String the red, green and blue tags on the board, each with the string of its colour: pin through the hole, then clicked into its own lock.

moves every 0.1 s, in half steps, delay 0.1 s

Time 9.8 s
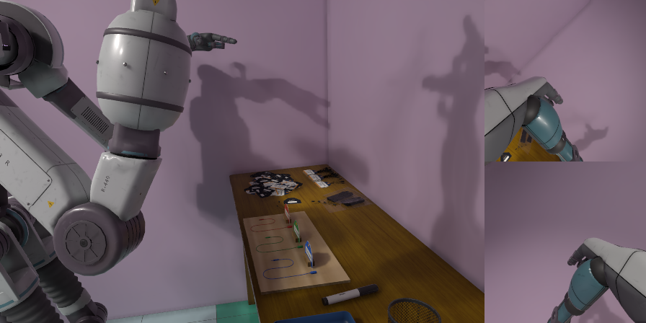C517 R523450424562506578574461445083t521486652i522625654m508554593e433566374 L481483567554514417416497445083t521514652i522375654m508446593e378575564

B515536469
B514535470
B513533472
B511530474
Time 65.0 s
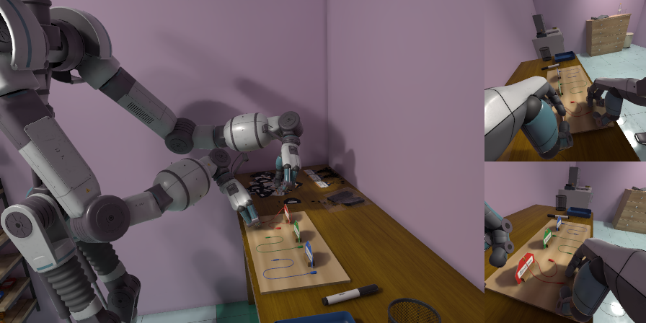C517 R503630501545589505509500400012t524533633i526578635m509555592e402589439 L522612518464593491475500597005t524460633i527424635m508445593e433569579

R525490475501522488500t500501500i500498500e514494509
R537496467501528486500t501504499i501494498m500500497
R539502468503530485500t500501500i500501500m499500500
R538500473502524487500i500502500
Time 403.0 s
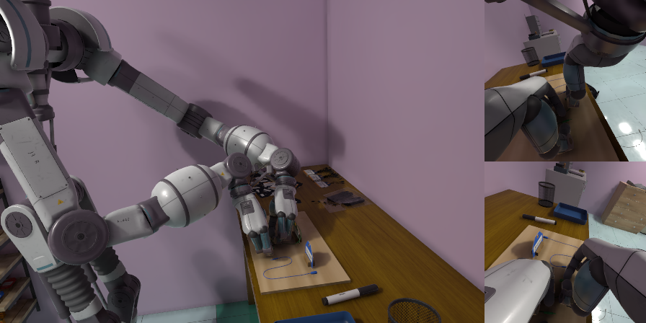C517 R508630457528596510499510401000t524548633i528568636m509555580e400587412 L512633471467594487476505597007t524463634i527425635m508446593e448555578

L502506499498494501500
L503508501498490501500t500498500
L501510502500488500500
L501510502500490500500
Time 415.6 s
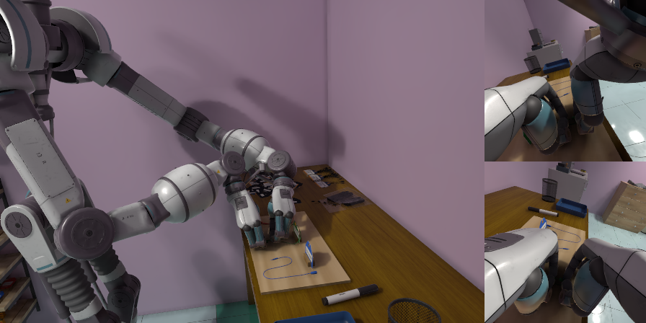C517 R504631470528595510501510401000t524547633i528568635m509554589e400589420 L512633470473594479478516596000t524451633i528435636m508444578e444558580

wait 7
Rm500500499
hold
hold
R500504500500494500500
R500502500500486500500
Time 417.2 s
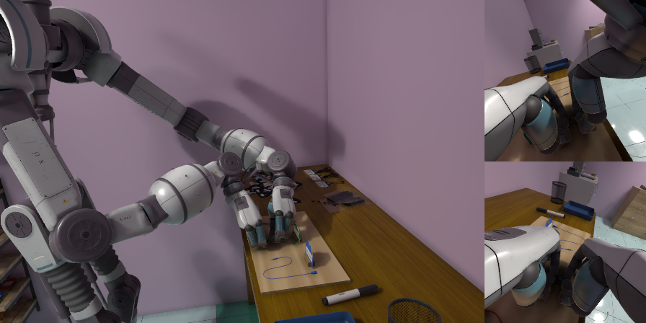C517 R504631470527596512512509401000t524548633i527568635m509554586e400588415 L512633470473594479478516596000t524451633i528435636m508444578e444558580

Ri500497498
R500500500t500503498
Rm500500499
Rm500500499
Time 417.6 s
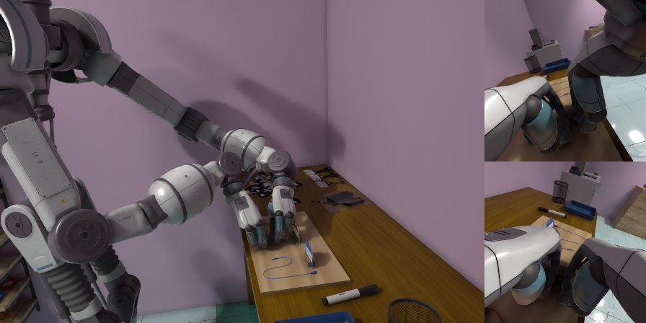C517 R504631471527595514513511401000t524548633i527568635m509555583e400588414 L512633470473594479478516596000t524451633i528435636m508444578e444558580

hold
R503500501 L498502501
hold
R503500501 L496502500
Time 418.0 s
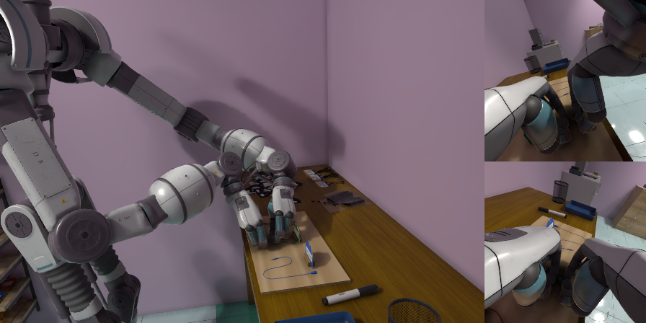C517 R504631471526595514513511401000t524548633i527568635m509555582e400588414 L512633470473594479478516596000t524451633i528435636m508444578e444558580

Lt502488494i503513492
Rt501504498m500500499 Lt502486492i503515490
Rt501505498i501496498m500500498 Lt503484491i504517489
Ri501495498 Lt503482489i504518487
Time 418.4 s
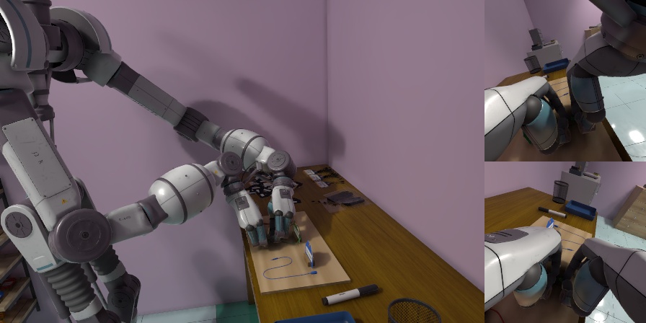C517 R504631471526595514513511401000t524548633i527568635m509555582e400587414 L512633470473594479478516596000t524451633i528435636m508444578e444558580

Rt501506497m500500498 Lt504480488i505520486
R504500500t502509496i502492496 Lt504479487i505521485
Rt502512494i502489494
R507500501
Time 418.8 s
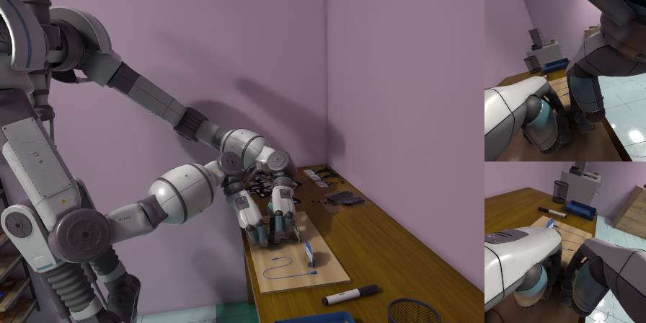C517 R505631471526595514513511401000t523548633i528568635m509555580e400587414 L512633470473594479478516596000t524451633i528435636m508444578e444558580

Rt503513493i502488493
Rm500501499
R504502500
hold
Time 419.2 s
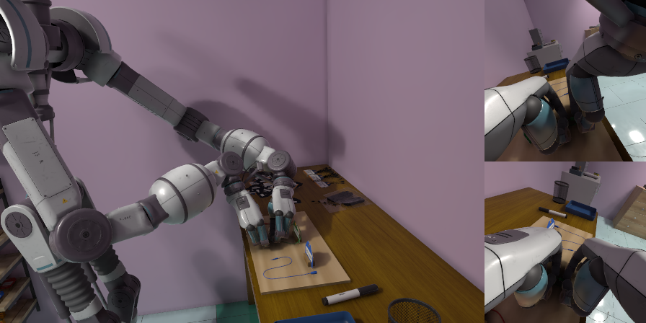C517 R505631471526595514513511401000t523548633i528568635m509556579e400587415 L512633470473594479478516596000t524451633i528435636m508444578e444558580

hold
hold
R507500501 L495502498
L494502497
L492502498
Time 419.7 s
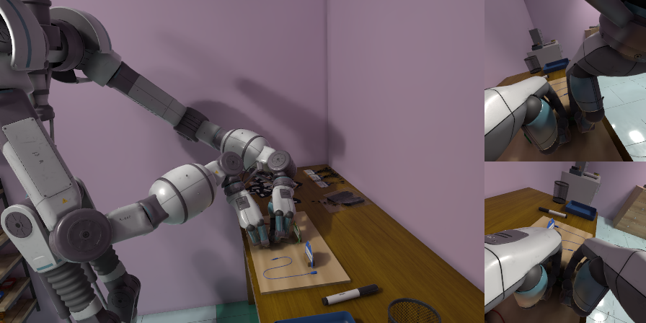C517 R505631471526595514513511401000t523548633i529568635m509556579e400587415 L512633470473594479478516596000t524451633i528435636m508444578e444558580

R507502501
hold
hold
hold
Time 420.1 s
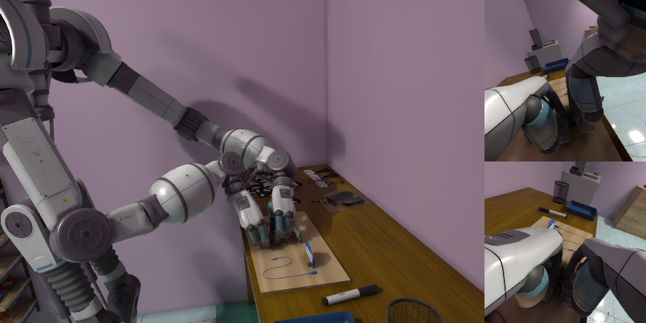C517 R505631471526595514513511401000t523548633i529568635m509556579e400587415 L512633470473594479478516596000t523451633i528435636m508444578e444558580

R509500500 L491502496
hold
hold
R507502501
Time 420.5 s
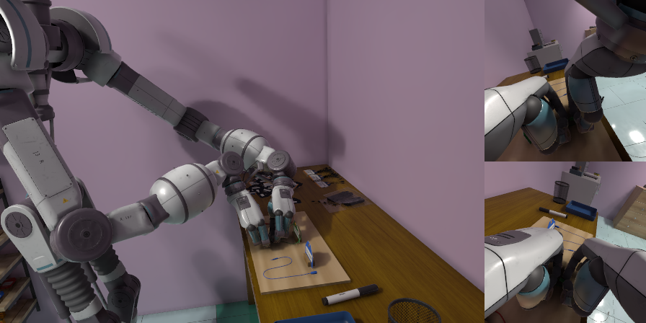C517 R505631471526595514513511401000t522548633i529568635m509556579e401587415 L512633470473594479478516596000t523451633i528435636m508444578e444558580

hold
Rt506515492i502486491
Rt507521488i503480487
R510502502t507522487
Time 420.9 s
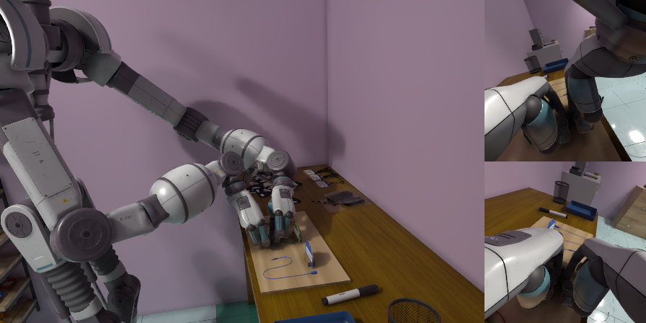C517 R505631471527595514513511401000t522548633i529568635m509556579e401587415 L511633470473594479478516596000t523451633i528435636m508444578e444558580

hold
R510502502i505480486
hold
hold
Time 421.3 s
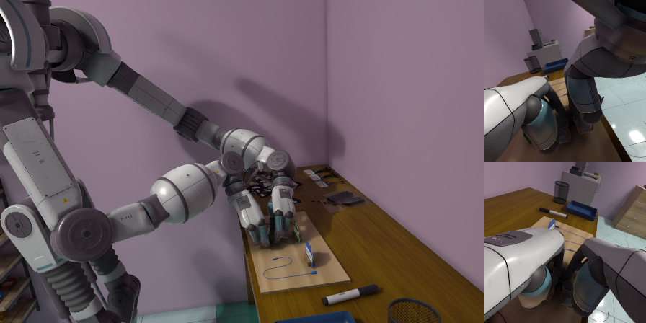C517 R506631471526595514513511401000t522548633i527568636m509556579e401587415 L512633470473594479478516596000t523451633i528435636m508444578e444558580

R509502500
hold
L492502498500502500500
R509502500500498500500 L492502498500506500500e504496500
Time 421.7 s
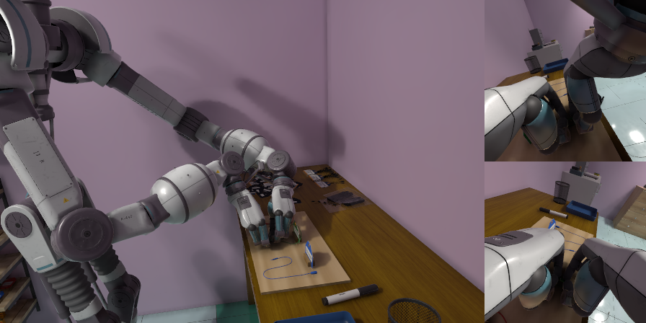C517 R506631471526595514513511401000t522548633i527568635m509556579e401587415 L512633470473594479478516596000t523451633i528435636m508444578e444558580

R509502500500496500500 L491502496500510500500e508494494
R510502497500494500500 L491504496500512500500
R510502497500494500500t509522486 L491504496500512500500
hold
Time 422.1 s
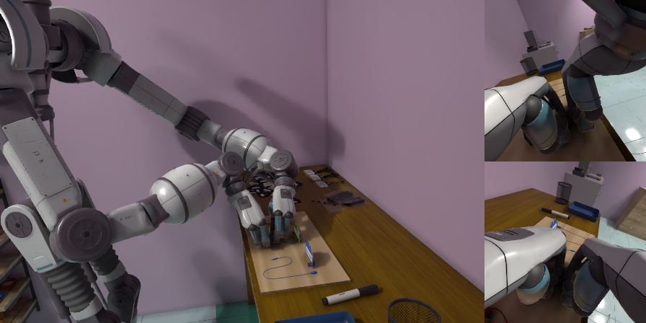C517 R506631471526595515516510402000t522548633i527568635m509556579e401587414 L512633470472594480484516597000t523451633i528435636m508444578e446557579

L491502496501504502500
hold
hold
L490504498
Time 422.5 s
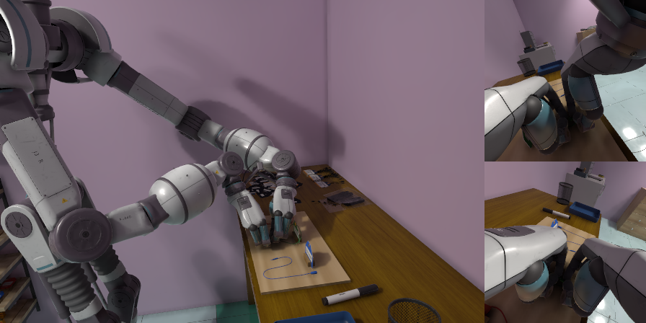C517 R506631471526595515517510402000t522548633i527568635m509556579e401587413 L512633470471594481486516598000t523451633i528435636m508444578e447557577

R511502499
L489504497
hold
hold
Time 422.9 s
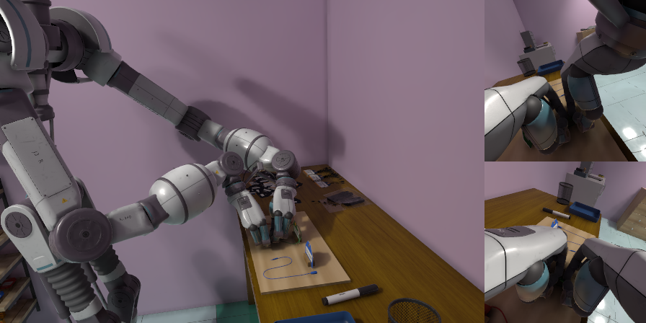C517 R506631471526595515517510402000t522548633i527568635m509556579e401587414 L511633470471594481486516598000t522451633i528435636m508444578e447557577

hold
R511502499
L487504498
hold
R513502500t506522486
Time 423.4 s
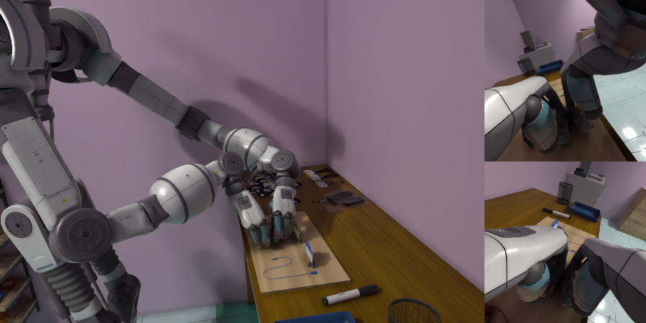C517 R506631471526596515517510402000t522548633i527568635m509556579e401587414 L511633470471594481486516598000t522450633i528435636m508444578e446557577

hold
L489504497
R511502499 L489504497500500500500
R511502499500502500500 L490504498500496500500
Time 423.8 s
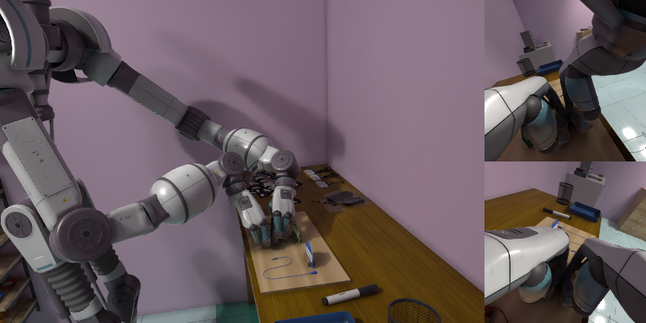C517 R506631471526595515517510402000t522548633i527568635m509556579e401587414 L511633470471594481486516598000t521450632i528435636m508444578e446557577

R511502499500506500500 L490504498500494500500
R511502499500508500500 L490504498500492500500
R512502501500506500500 L489504497500492500500
R512502501499504498500
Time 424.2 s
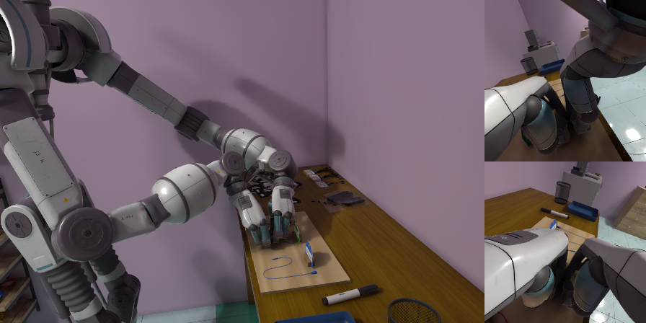C517 R507631471526596514514511402000t521548633i527568635m509556579e401587415 L511633470472594480482516597000t521450632i528434636m508444578e445558579

hold
hold
R509502500 L490504498
R506502499
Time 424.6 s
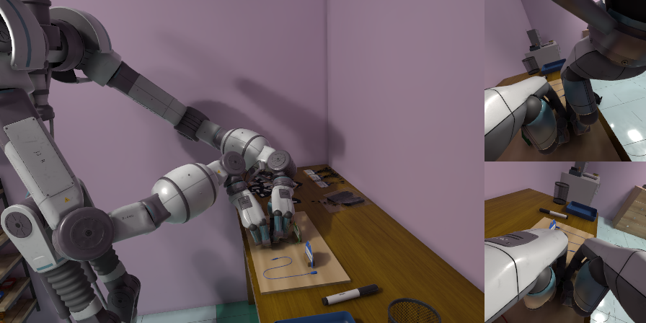C517 R507631471527595513512510401000t521548633i527568635m509556579e401587416 L511633470473594479480516597000t521450632i528434637m508444578e445558580

L493504499500500500500
R504502500 L495504498
hold
L495504498
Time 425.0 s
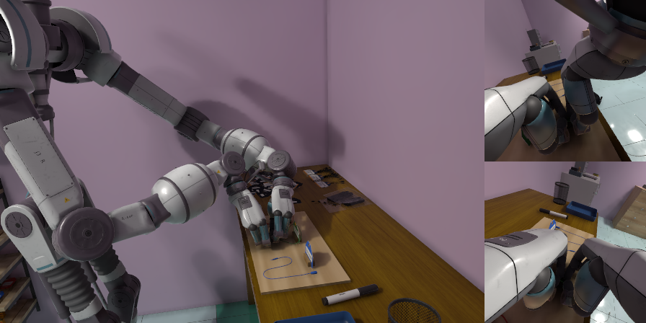C517 R507631471527595513512510401000t521548633i527568635m509556579e401587416 L511633470473594479480516597000t521450632i528434637m508444578e445558580

hold
hold
R502502499t506519489i504482489
Rt505516491i503485491
R499502498t505515492i503486492
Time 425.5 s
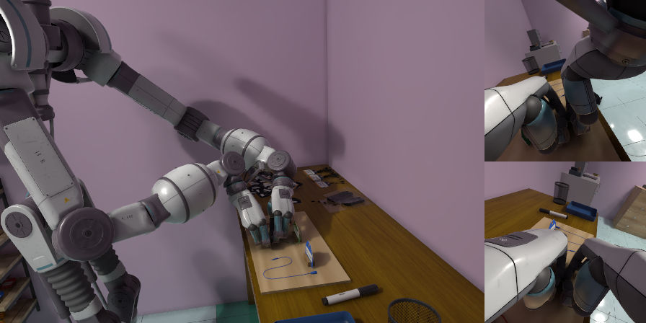C517 R507631471527595513512510401000t522548633i527568636m509556579e401587416 L511633470473594479480516597000t521450632i528434637m508444578e444558580

R497502499t504513493i502487493
Ri502488493
Rt503512494i502489494
hold
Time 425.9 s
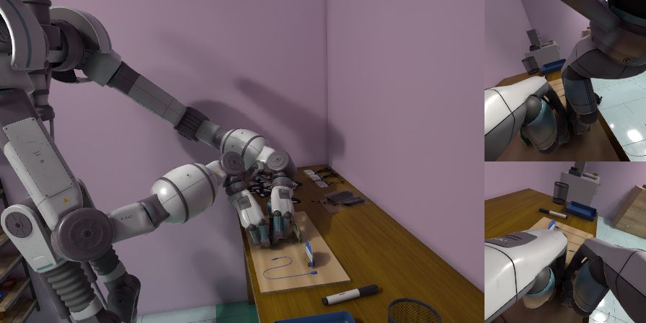C517 R506631471527595513512510401000t522548633i527568636m509556579e401587416 L511633470473594479480516597000t522450632i528434637m508444578e444558580

Rt503511494i502490494
hold
R500502500
R499502498t503510495 L500502500
R497502499
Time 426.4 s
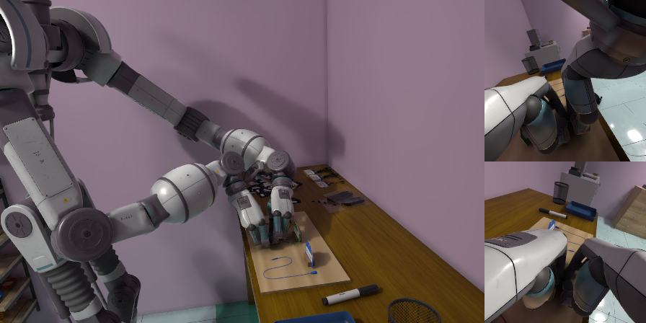C517 R506631471527595513512510401000t522548633i527568636m509556579e400587416 L511633470473594479480516597000t522450632i528434637m508444578e444558580

Ri502491495 L503502501
Rt502509496i501492496 Lt505483490i504519486
Rt502510495i502491495 Lt505486493i504515490m500500499
Lt505485492i504516489
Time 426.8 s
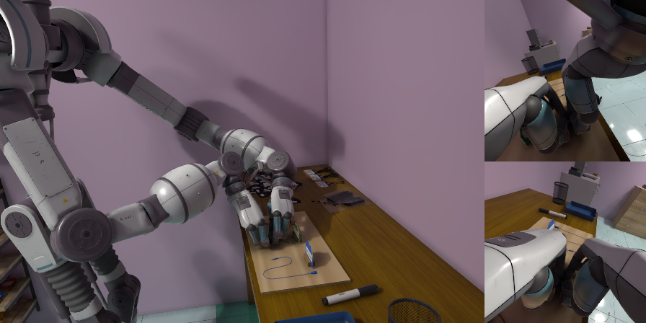C517 R506631471527595513512510401000t523548634i527568636m509556579e400588416 L511633470473594479480516597000t522450632i528435637m508444578e444558580

Lt505483491i504518487m501500500
Lt506480489i505521485m500500501
L500502500t506479488i505522484
R503502501
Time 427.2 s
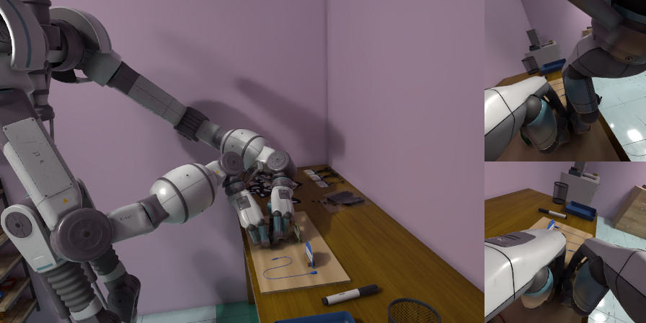C517 R506631471527595513512510401000t523548634i528568636m509556579e400588416 L511633470473594479480516597000t522450632i528434637m509444578e444558580

hold
Lt506481489i505521485
Lt506480488i505521484
Li505522484
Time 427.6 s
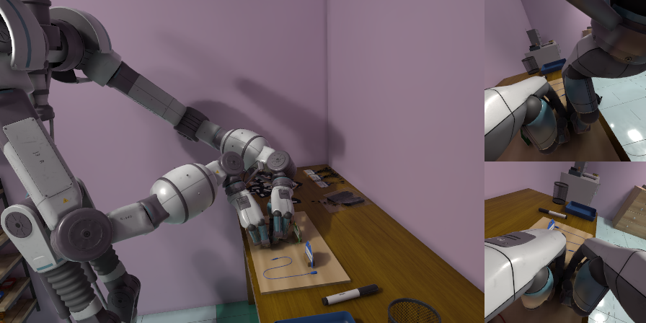C517 R506631471527595513512510401000t523548634i528568636m509556579e400588416 L511633470473594479480516597000t522450633i528434637m508444578e444558580

Lt506481489i505521485
Lt504487492i503514489m500501504
Lt503499498i501501496m500501507
Lt502508501i499491499m500503511
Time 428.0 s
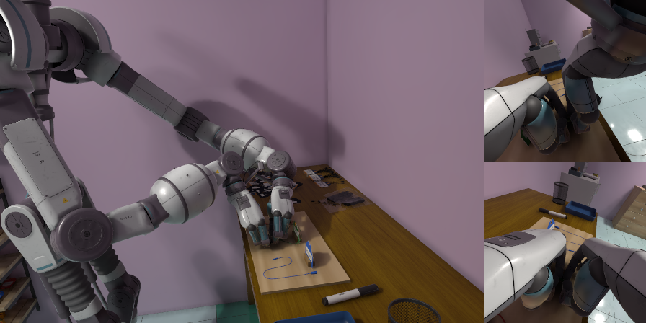C517 R506631471527595513512510401000t523548634i528568636m509556579e400588416 L511633470473594479480516597000t522450632i528434637m508445580e444558580

Lt502510501i498490499m500502510
Lt502511502i498490500m500500507
Lt502509502i499496500m500500503
Lm500499502
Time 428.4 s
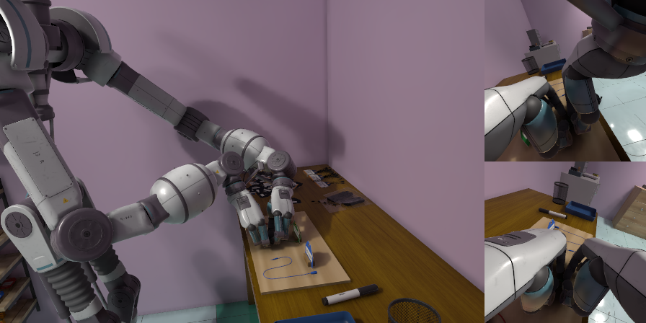C517 R506631471527595513512510401000t523548634i528568636m509556579e400588416 L511633470473594479480516597003t524458632i526424635m509446592e444558580

Lt500505502i500501500
Lt500504502
L501502502
L503502501
L505502502t499502502
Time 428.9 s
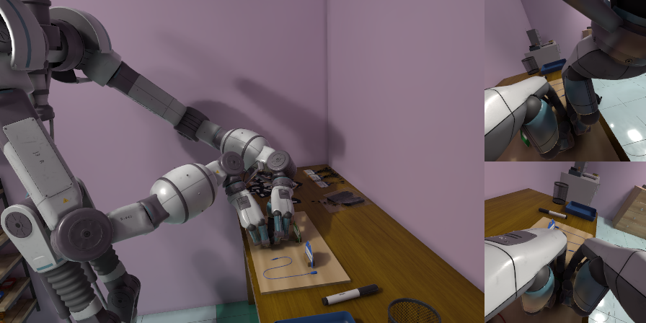C517 R506631471527595513512510401000t523548634i528568636m509556579e400588416 L511633470473594479480515597005t525461633i526424635m509446593e445558580

L505502502
L505500502t498501502
L505502502t498500501
Lt498500501
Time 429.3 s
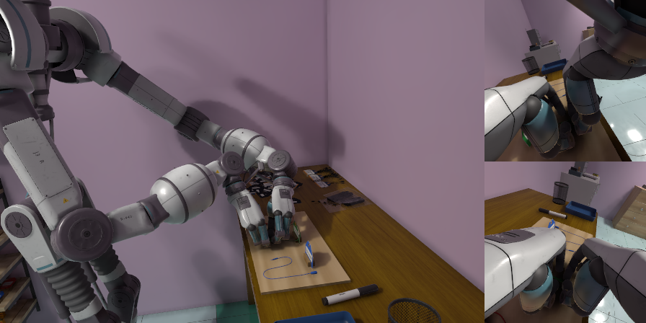C517 R506631471527595513512510401000t523548634i528568636m509556579e400588416 L511633470473594479480515597006t526461634i526424635m509446593e445558580

Lt497500500
Lt497500500
Lt497499500
Rt501507497i501494497 L503500501t499500500
Rt500502499i500498499 L503494501t500498499i500502500m500500499
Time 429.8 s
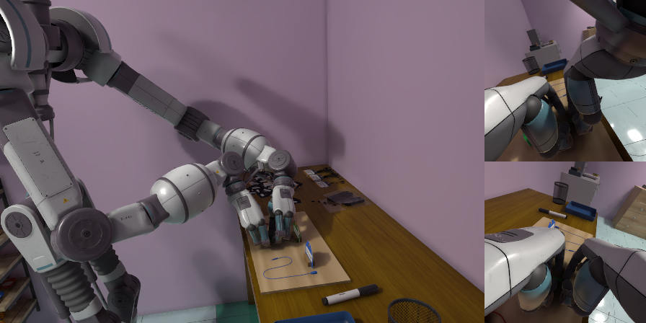C517 R506631471527595513512510401000t523548634i528568636m509556579e400588416 L512633470473594479480515597004t523460634i526424635m509446593e445558580

Rt500499500i500501500 L504484503t502495498i501504499m500500496
R500500500 L506470508t502493497i501506498
R500498500t500498500i500502500 L509460520t501500500i500499500m500500501
R500492500t500498500i499503500m500500501 L511454546e503474544
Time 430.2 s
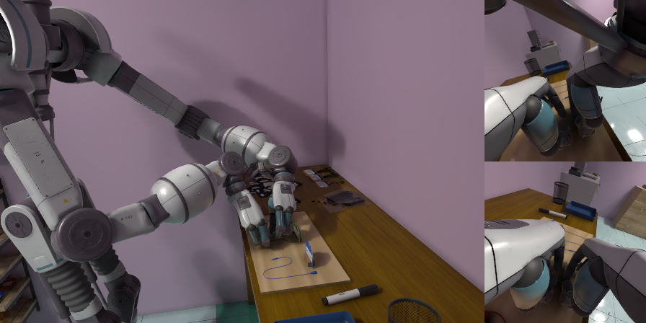C517 R506631471527595513512510401000t523547634i528568636m509556579e400588416 L513628471473594479480515597000t525455632i527429634m509446589e445557581

R496486505t501495500i499506500m500499506 L513456570t499504502e498472556
R491478516t501495500i499506500m500498509e506498503 L514462586502500504500e493472558
R486474537m500498509e508498516 L510468587506498506500e492472554
R482474560m499500507e511502537 L511476589508496507500e495470550
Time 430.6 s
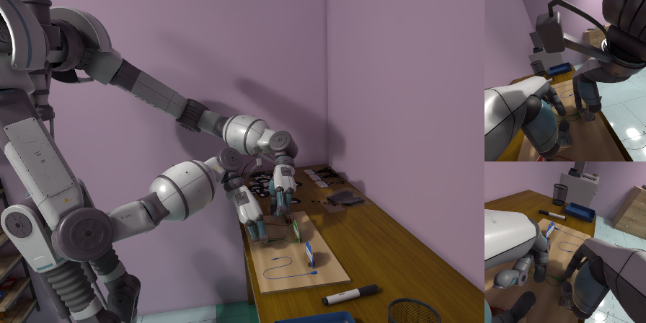C517 R505627473527595513512510401001t524542634i527575636m509554586e401587416 L515620486472594480479514597003t524458633i527425635m509446592e445551592

R480480574501504502500m499500505e510504556 L511484585511498508500
R482492577501512502500m500500504e511506571 L507492569511498508500
R492498570500520500500e506506588 L505492547507498505500
R497506563499530498500m500500501e485512617 L502498524
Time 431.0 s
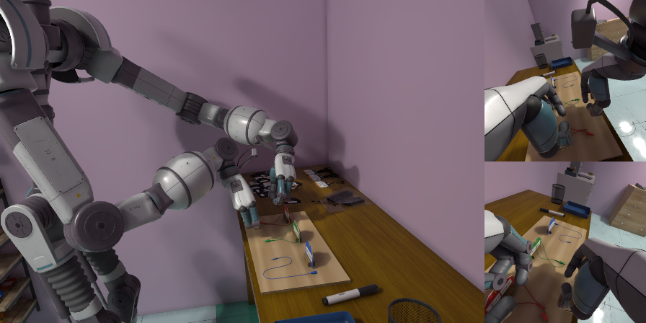C517 R501623488528595512507511401003t524541634i527576636m509554592e403588426 L516616502468594486477507597003t524459633i527425635m509446592e444545601

R499508557501536497500e466510645 L501498506501500502500
R498510556499538498500e465500650
R500512552499534498500e480490624
R502516538499520498500e498488569
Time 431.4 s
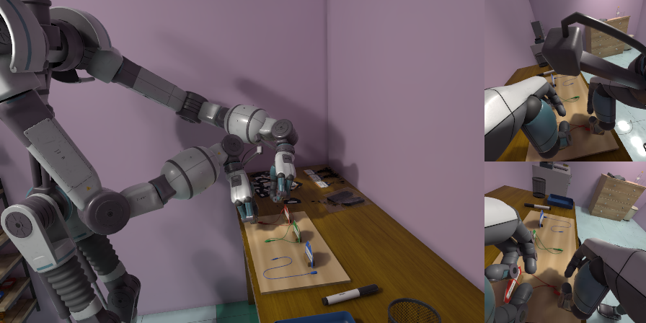C517 R501625500531595506482512402003t524541634i527576636m508554593e398589454 L517615504468594486476506597003t524459633i527425635m509446592e444544603

R505516518499510498500e508492523
R505506504499504498500
hold
hold
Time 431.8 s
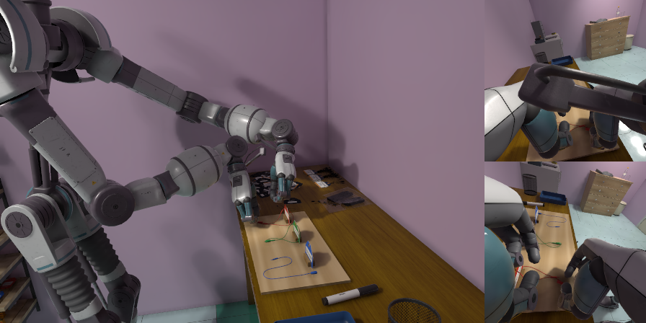C517 R501627503532595503475511404003t524541634i527576636m508554593e398587463 L517616504467594487476506597003t524459633i527425635m509446592e444544602

hold
hold
R504508498498492501500e507502483
R505514497498486501500e511502469
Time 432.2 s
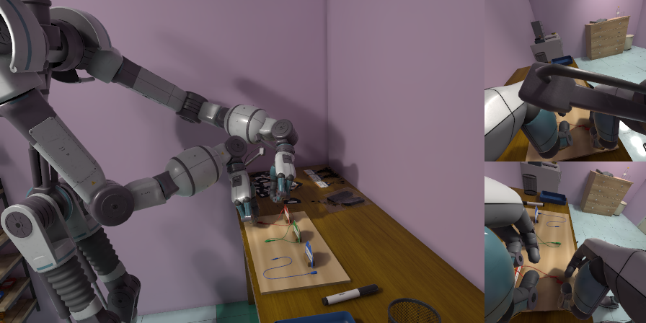C517 R501627504532595503475511404003t524541634i527576636m508554593e398588463 L516616504467594487476506597003t524459633i527425635m509446592e444544602

R504518498498488501500e513502468
R504518498500492500500e511500474
R503516501e510500481
R503510501500498500500e511498483
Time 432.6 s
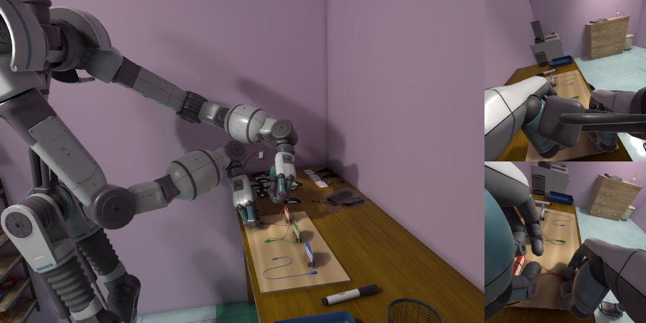C517 R502631503531595504483510402003t524541634i527575635m508554593e401588457 L516616504467594487476506597003t524459633i527425635m509446592e444544602

R500508500
R500508500i499501501
hold
hold
Rt501502500i500500502
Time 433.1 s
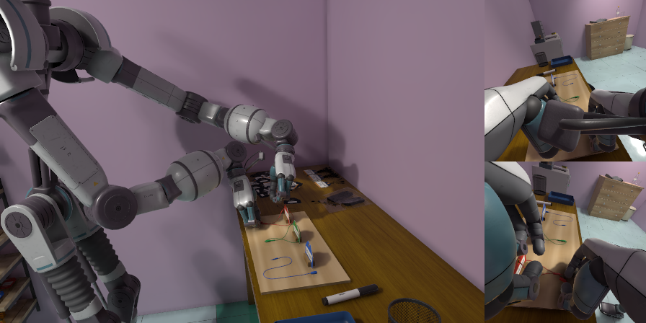C517 R502631503531595504484509402002t524541634i527575634m508554593e402587455 L516616504467594487476506597003t524459633i527425635m509446592e444544602

Rt500505500i500497501e503500494
hold
Rt500505500i500496501e507498492
Ri500496501
Rt500503500
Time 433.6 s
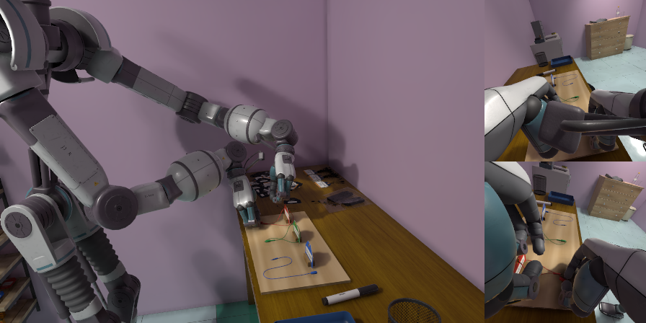C517 R502631503531595504484509402000t524546633i527571634m508554593e403587454 L516616504467594487476506597003t524459633i527425635m509446592e444544602

Rt500503500i500496501
Rt500500499i500500501
Rt500502498i500498499m500500498
Rm500500496
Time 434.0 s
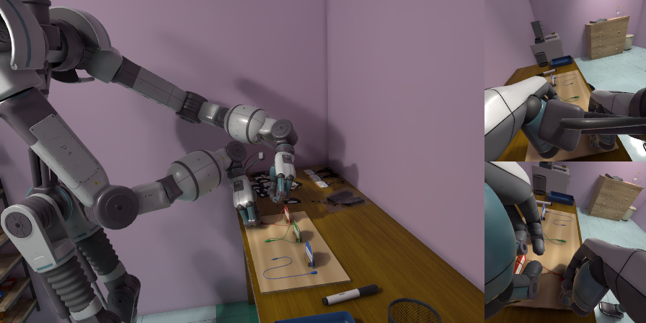C517 R502631503531595504484510402000t524548634i527569635m508554593e404587454 L516616504467594487476506597003t524459633i527425635m509446592e444544602

Rt500503499i500497499
Rm500500496
Rm500500497
hold
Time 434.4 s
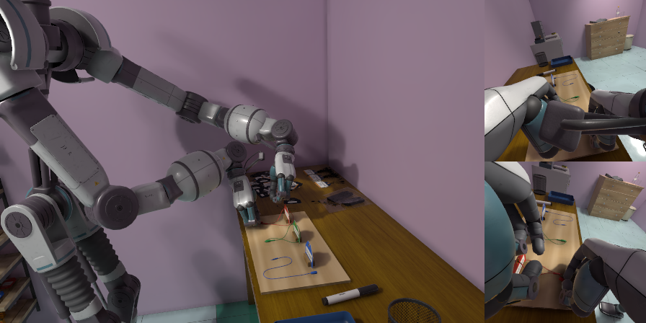C517 R502631503531595504484510402000t524548633i527568634m508554588e404587454 L516616504467594487476506597003t524459633i527425635m509446592e444544602

Rm500500498
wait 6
R500502500
R497498499500498500500e507500483
R490496494500492500500e511500458
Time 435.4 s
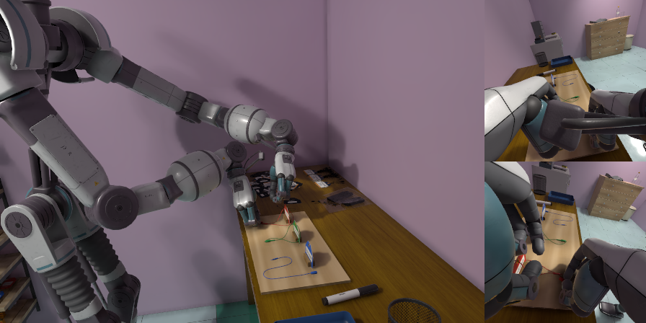C517 R502631503531595504484510402000t524548633i527568635m509554585e404587454 L516616504467594487476506597003t524459633i527425635m509446592e444544602

R486496487502486499500e510500438 L500502500
R489496474502488499500t501504498i501497498m500501499e501502443 L494510494
R495498464500492500500t501505498i501496498m500501498e496504454 L485522490501498502500
R503498460501494502500m500501497e495504462 L476536485501496502500
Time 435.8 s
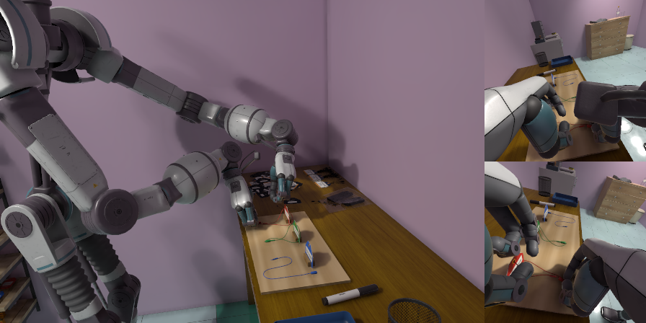C517 R500630501532595507491510401000t524548633i527568635m509554585e406587443 L516616504468594487476506597003t524459633i527425635m509446592e443544602

R511498458502496504500t501503499i500497499m500500496e501500463 L474544485500494500500
R518494454502494504500i500498499 L478544484
R521494455500492504500m500500499 L484540486
R518492461499492503500 L490532490
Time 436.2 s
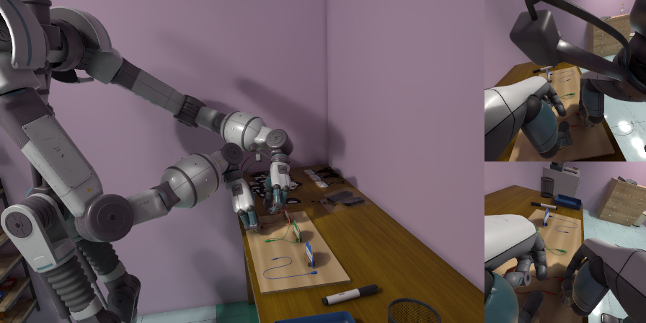C517 R502630492530595508495510401000t524548633i528568635m509555581e406587435 L512624501467593486473505596003t524459633i527425635m509446592e441548602

R513494473501494502500 L493524495
L497512499
R501500497
hold
